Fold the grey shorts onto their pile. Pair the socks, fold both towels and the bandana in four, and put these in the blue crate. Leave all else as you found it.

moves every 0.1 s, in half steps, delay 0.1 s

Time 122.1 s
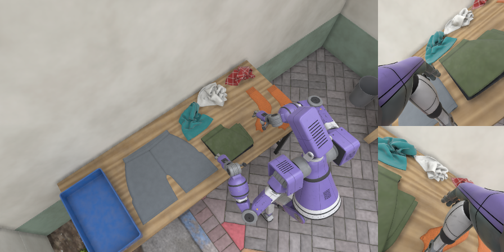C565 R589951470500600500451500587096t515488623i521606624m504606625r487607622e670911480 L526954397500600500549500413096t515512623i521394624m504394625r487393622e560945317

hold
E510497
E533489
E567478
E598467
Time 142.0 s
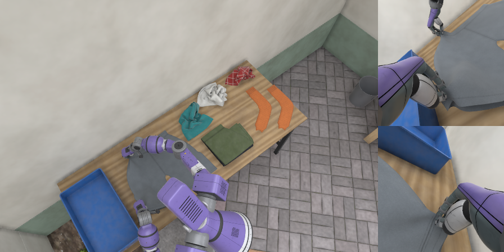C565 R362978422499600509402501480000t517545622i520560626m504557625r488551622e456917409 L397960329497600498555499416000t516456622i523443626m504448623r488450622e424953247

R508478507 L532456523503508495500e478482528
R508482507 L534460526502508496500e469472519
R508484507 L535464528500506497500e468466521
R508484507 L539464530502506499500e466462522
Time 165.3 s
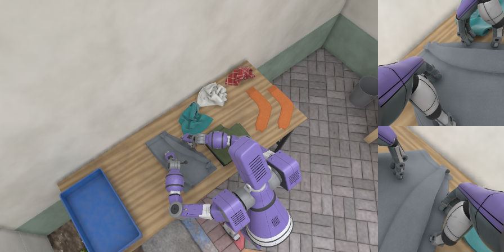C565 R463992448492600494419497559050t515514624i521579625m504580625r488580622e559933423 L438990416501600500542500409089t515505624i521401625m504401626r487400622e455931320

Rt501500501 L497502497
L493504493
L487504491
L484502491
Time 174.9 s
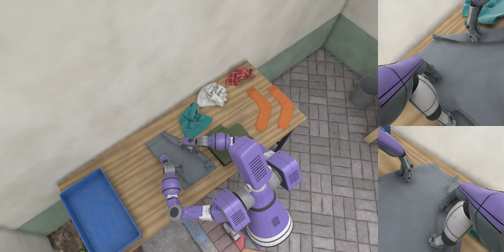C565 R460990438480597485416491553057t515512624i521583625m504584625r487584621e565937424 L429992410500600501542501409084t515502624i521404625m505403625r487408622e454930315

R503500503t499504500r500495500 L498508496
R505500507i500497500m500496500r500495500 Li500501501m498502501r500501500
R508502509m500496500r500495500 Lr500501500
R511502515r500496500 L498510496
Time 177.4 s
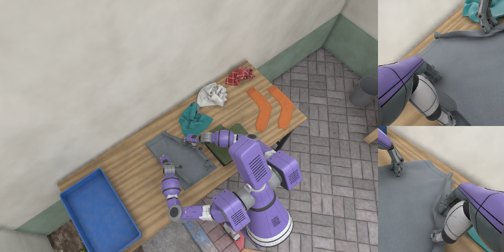C565 R466990444480597485415491553039t515519625i521573625m504574626r487568621e570937427 L429992410500600501542502409083t516502625i521404626m505403625r487410622e454930315

R509502505m500500499r500506500
R515502508t499500500m500501500r500507500
R519500509t499499500
R522500511
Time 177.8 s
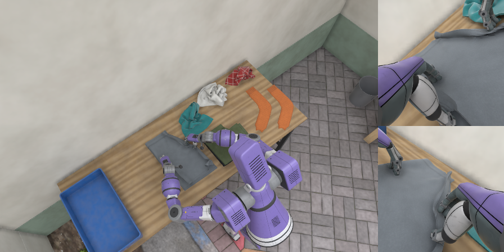C565 R469990446480597485416490553039t516520625i521574625m504574625r487574621e573938428 L429992410500600501542502409083t516502625i521404626m505403625r487410622e454930315

R520502510
R523502510
R523500507
R525500508
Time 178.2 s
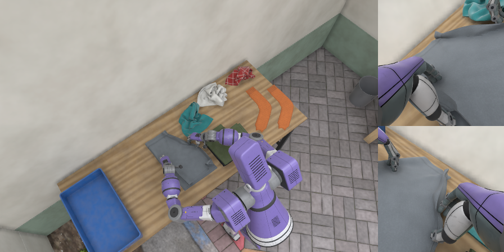C565 R474990448480597485416490553040t515520625i521574625m504575626r487575621e578938430 L429992410500600501542502409083t516502624i521404626m505403625r487410622e454930315

R523500507e525496511
R520500507
R516496506
R513492503
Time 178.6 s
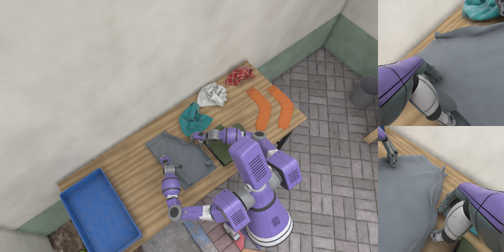C565 R479990449480597485416490553040t515519625i521574625m504575626r487575621e583938432 L429992410500600501542501409083t516502625i521404626m505403625r487410622e454930315

R512486505
R509478505
R507474504
R506476502
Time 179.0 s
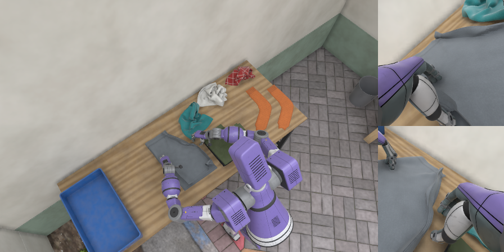C565 R482986450480597485416490553040t515519625i521574625m504575626r487575621e586937433 L429992410500600501542502409083t516502625i521404626m505403625r487410622e454930315

R504480501
R500484500
R499488501
hold
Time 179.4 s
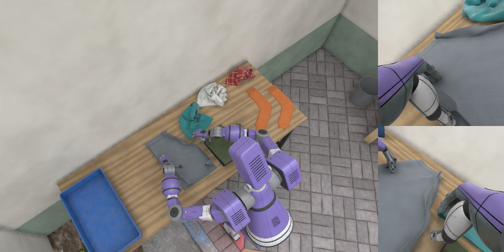C565 R483982450480597485416490553040t515519625i521574625m504575626r487575621e587936435 L429992410500600501542502409083t516502625i521404626m505403625r487410622e454930315

hold
hold
R494498495503500497500 L500498497
R485496490507500493500t500498500i500502500m500502500r500502500 L501486499
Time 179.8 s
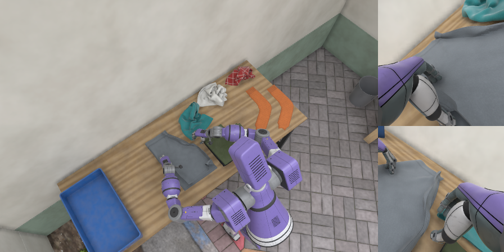C565 R483981450480597485416491553040t515519625i521574625m504575626r487575621e587935435 L429991410500600501542501409083t516502625i521404626m505403625r487410622e454930315

R478492483508500488500t500496500i500504500m500504500r500504500 L500476500t499500500r500499500
R475494480509500487500 L500472500m500501500r500495500
R473496479511500488500 L500476500t500495500i500502500r500499500
R473500479509500490500t500498500i500502500r500501500 L499484501500496500500t500488501i500505501m500503500
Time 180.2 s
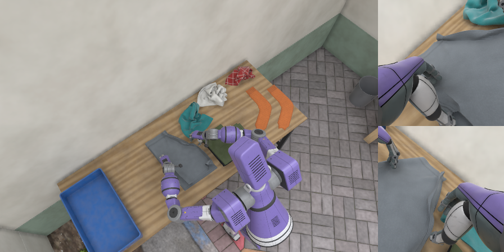C565 R478980447488599491415495552047t515516625i521578625m504578626r487578621e581934434 L429987409500600500542500409081t515501624i521405626m504405626r487407622e453928314

R475504480506500490500t500496500i500504500m500503500r500504500 L497490500499494499500t500497500i500503500m500504500r500501500
R476504482505500491500 L497492500499496499500t500492500i500504500r500503500
R476504482507500493500e465490491 L496494499499496499500t500502499i500498499r500502500
R479508484507500493500t500498500m500502500e471490490 L496496499500494500500t500498500i500502500m500505500r500505500
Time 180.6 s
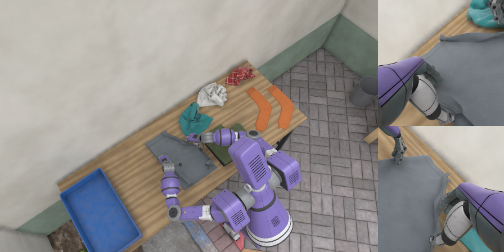C565 R473981443495600496415498552054t515512625i521581625m504581626r487582621e573933432 L429984409501600499545499411068t515493625i521410626m504409626r488409622e453927314

R484510488505500494500t500497500i500503500m500503500r500503500 L496498499500494500500t500499500i500503500r500504500
R488512492504500496500 L496500499t500498500m500505500
R494522495 L497512497497498500500i500503500
R497532497 L499524499t500499500i501500500
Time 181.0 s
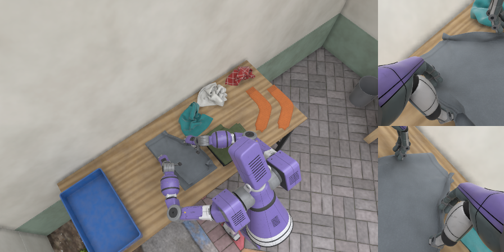C565 R470983441500600500415500552059t515510625i521584625m504584626r487585621e567931429 L427984409501600499548499412063t515492625i521412626m504414626r488414622e453927314

R499532499 L499526499500500500500t500492500i500504500m500503500
R499524499 L499522499t499500500i500500499m500501500
R501514499 L500512497t500498500i500501500m500502500r500504500
Lt500504500m500499500r500501500
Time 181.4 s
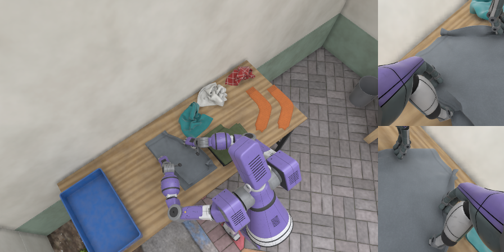C565 R469989440500600500415500552060t515509625i521584625m504584626r487585621e566934427 L427989408501600498548498412058t515488625i521415625m504416626r488414622e453929315

Li500501500
Lr500498500
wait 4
R501498501
hold
R500500500
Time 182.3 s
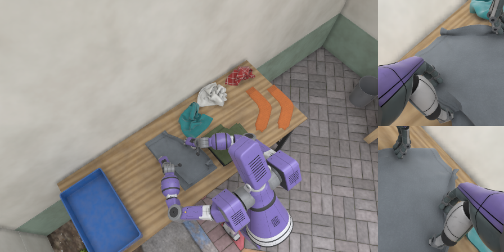C565 R470989440499600500415500552060t515509625i521584625m504584626r487585621e566934427 L427989408501600498548498412061t515491625i521415625m504415626r488414622e453929315

hold
hold
R500504500 L500504500
R500508500 L500508500
R500508500 L500510500
